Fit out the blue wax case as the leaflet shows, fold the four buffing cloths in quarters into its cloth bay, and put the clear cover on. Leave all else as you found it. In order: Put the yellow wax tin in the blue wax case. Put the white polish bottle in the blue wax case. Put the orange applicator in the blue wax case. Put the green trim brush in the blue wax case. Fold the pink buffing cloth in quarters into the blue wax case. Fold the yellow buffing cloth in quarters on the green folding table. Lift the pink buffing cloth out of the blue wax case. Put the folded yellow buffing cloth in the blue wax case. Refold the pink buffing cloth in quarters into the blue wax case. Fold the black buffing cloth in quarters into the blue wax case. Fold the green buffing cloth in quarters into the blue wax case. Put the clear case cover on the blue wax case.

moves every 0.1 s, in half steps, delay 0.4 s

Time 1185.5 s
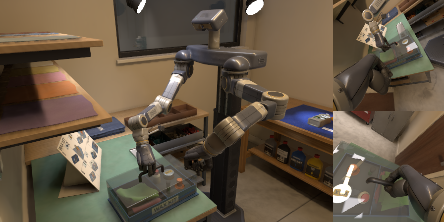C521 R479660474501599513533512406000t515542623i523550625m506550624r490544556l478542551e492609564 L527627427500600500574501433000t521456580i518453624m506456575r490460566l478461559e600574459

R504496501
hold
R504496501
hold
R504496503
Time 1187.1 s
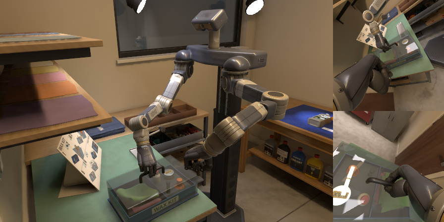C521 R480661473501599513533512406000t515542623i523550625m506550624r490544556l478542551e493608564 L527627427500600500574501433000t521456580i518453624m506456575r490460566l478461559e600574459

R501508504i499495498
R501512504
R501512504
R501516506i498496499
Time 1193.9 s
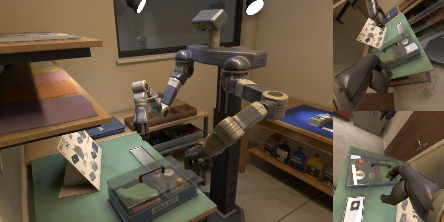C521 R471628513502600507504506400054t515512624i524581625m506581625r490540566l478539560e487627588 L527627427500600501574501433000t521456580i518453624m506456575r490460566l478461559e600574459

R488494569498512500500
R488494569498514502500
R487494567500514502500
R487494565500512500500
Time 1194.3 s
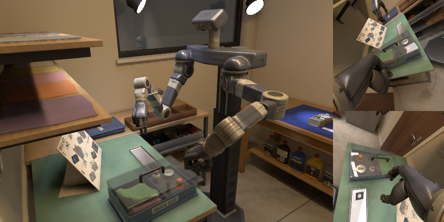C521 R468626528502600504494504400054t515512624i524581625m506581625r490540566l478539560e489631595 L527627427500600501574501433000t521456580i518453624m506456575r490460566l478461559e600574459

R487492565498512500500
R489494567498512502500
R489494567500512502500
R489494565500512500500
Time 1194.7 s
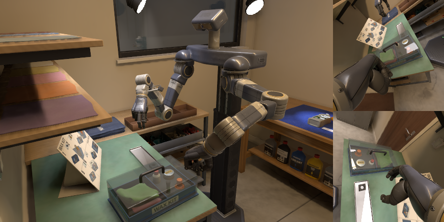C521 R466625541501600503485503401054t515512624i524581625m506581625r490540566l478539560e492635602 L528627427500600500574501433000t521456580i518453624m506456575r490460566l478461559e600574459

R489494565498512500500e500506531
R488494563498512502500e493504544
R490494551500510500500e491502543
R495496538500506500500e494498531
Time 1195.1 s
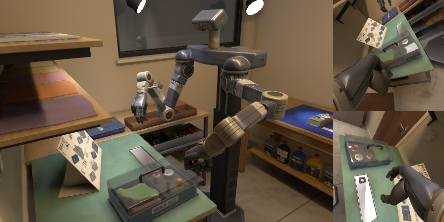C521 R463624556501600501474501403054t515512624i524581625m506581625r490540566l478539560e495637607 L528627427500600500574501433000t521456580i518453624m506456575r490460566l478461559e600574459

R498498522e497500518
R500500508500502500500
hold
hold
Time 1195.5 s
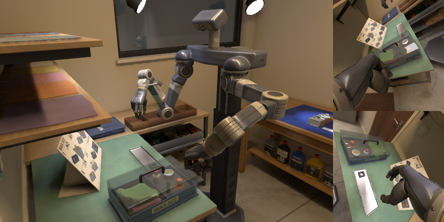C521 R461623565500600500469500405054t515512624i524581625m506581625r490540566l478539560e494638616 L527627427500600500574501433000t521456580i518453624m506456575r490460566l478461559e600574459

hold
hold
Lt500499502i499497501
Lt499501515i498482504m500499511r500501505l500501501
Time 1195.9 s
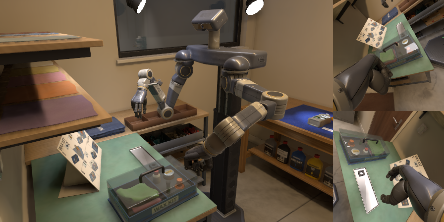C521 R461623566500600500468500405054t515512624i524581625m506581625r490540566l478539560e494638616 L527627427500600500574501433000t521456580i518453624m506456575r490460566l478461559e600575459

Lt497517537i500468504m499488532r499498526l501503515
Lt495545541i503452500m498459547r498471551l499490539
Lt495551527m498446538r498443549l494458547
Lt497538508i502477497m499456518r499442528l493437528
Lt499519498i502487497m500476502r499459505l496446504
Lm500487499r500484498l500477495
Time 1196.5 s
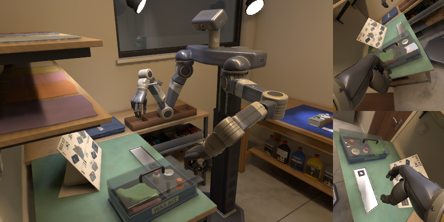C521 R461623566500600500468500405054t515512624i524581625m506581625r490540566l478539560e494638616 L527627427500600500574501433006t519463607i517431629m505452597r489462583l479464568e600574459

Lr500492498l501491496
Lr500496499l500495497
hold
hold
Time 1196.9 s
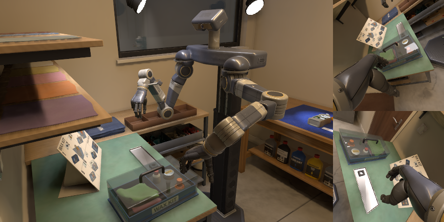C521 R461623566500600500468500405054t515512624i524581625m506581625r490540566l478539560e494638616 L527627427500600500574501433096t515510624i520398625m504400626r488398623l472402605e600574459

hold
hold
hold
hold
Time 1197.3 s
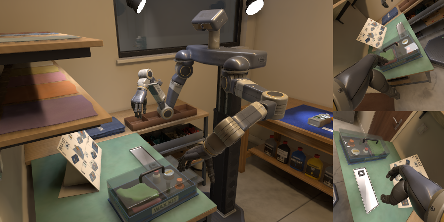C521 R461623566500600500468500405054t515512624i524581625m506581625r490540566l478539560e494638616 L527627427500600500574501433096t515512623i521396625m504394625r488393621l473398604e600574459

hold
hold
hold
hold
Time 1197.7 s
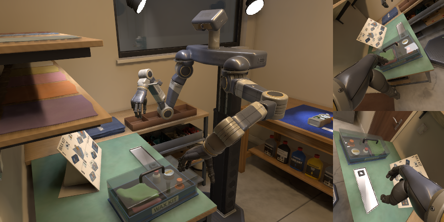C521 R461623566500600500468500405054t515512624i524581625m506581625r490540566l478539560e494638616 L527627427500600500574501433096t515512623i521396625m504394625r488393621l473399604e600574459

hold
hold
hold
hold
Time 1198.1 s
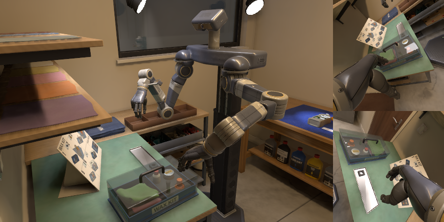C521 R461623566500600500468500405054t515512624i524581625m506581625r490540566l478539560e494638616 L527627427500600500574501433096t515512623i521396625m504394625r488393621l473399604e600574459

done
